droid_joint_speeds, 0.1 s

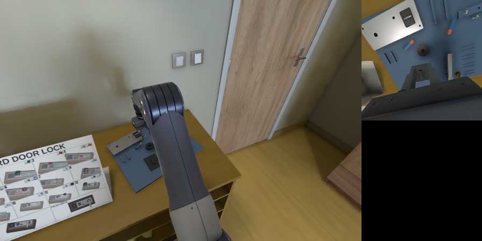R joints 10 52 59 0 69 -15, 625 -96 126, -1 1 -100, 8 -100 -1, 30. Torso joints 478. Base. Camera 13 106 734, 64 -43 -64, -55 -83 0

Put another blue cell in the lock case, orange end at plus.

[0.27, 0.60, -0.97, 0.02, 0.43, 0.63, 0.73, 0.000, 0.000, 0.000, 0.00]
